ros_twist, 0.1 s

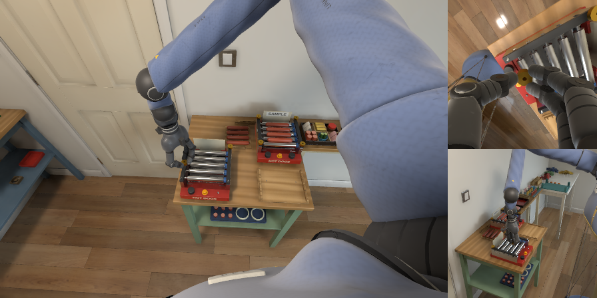R 643 -30 189, -8 -7 -99, 58 -82 1, 13, tips 0 -18 176, 15 18 177, -15 16 177. Base. Head -19 51. Camera 130 -28 870, 59 -21 -78, -33 -94 0

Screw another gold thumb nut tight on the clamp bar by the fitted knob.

twist: {linear: {x: -0.056, y: 0.057, z: -0.067}, angular: {x: 0.00, y: 0.01, z: 0.59}}
gripper: {position: 0.001}
thumb: {thumb_x: 0.000, thumb_y: 0.000, thumb_z: 0.000}
index: {index_x: 0.000, index_y: 0.000, index_z: 0.000}
middle: {middle_x: 0.000, middle_y: 0.000, middle_z: 0.000}
cmd_vel: {linear: {x: 0.000, y: 0.000}, angular: {z: 0.00}}
head: {pan: 0.00, tilt: 0.00}
